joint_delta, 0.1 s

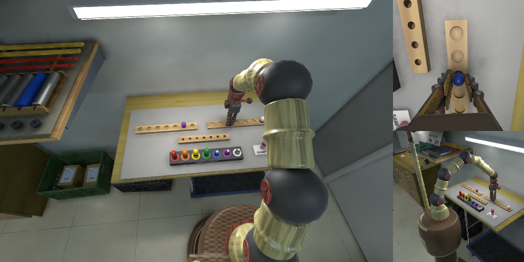R joints -1 28 29 80 0 44 -95, 666 16 52, 0 0 -100, 99 12 0, 29. Torso joints 288. Camera 50 194 861, 55 2 -83, 3 -100 0

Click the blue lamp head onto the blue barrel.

R500501500499500501500471
